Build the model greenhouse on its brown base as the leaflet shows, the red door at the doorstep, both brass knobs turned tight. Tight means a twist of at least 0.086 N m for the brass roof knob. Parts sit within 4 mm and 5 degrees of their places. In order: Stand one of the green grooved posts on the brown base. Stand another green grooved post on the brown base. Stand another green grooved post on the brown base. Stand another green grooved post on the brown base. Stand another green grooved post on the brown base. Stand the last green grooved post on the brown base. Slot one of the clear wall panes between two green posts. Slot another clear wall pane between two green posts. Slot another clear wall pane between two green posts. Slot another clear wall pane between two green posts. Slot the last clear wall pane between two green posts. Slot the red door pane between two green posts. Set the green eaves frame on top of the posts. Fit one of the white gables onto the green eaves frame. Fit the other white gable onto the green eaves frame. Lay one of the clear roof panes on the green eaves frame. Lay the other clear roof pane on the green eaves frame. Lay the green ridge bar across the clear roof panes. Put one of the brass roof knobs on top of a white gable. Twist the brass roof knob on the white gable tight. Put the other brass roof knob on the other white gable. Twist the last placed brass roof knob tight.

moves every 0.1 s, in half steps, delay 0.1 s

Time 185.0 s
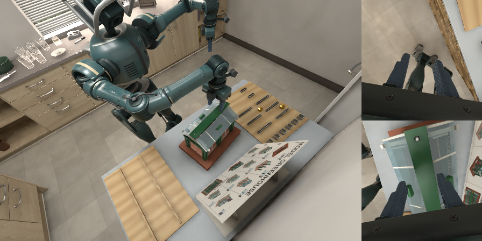C554 R515648370501600499572498431050e446607342 L520641473500600500491500400040e495603542

R396486439500500502490e412494418
R394490437e405490424
R392490436e398480433
R390490436e388484440
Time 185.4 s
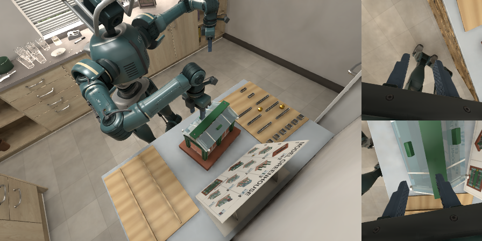C554 R491644356501600499572498431040e423605321 L520641473500600500491500400040e495603542

R388490436e383494448
R390492436e386504460
R390492434e379504469
R390492436
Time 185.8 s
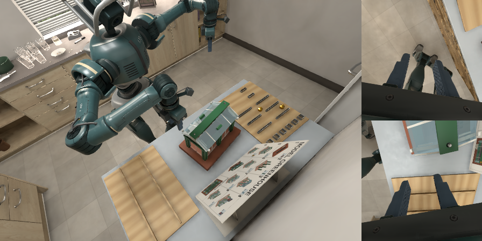C554 R471642344501600499572498431040e404604314 L520641473500600500491500400040e495603542

R398492441
R413492448
R432494458
R451496472
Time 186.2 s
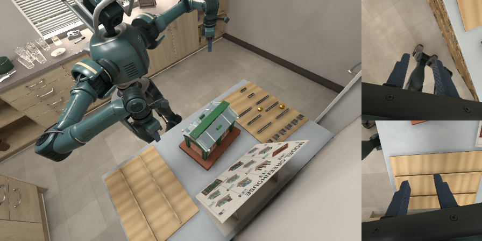C554 R450641331501600499572499431040e380606311 L520641473500600500491500400040e495603542

R472498484
R489498493
hold
hold
